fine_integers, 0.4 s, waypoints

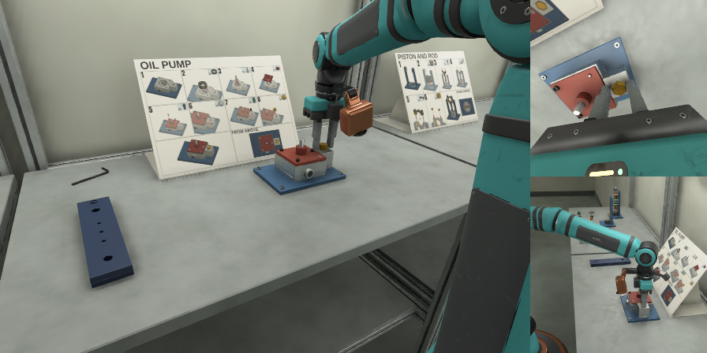R 529 -401 79, 0 0 -100, -46 -89 0, 31. Camera 120 297 375, 59 -67 -45, -74 -67 3
52913,-40064,7917,30511,-7432,-27,3081

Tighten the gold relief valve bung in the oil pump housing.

52892,-40104,7947,31411,130,-50,3081
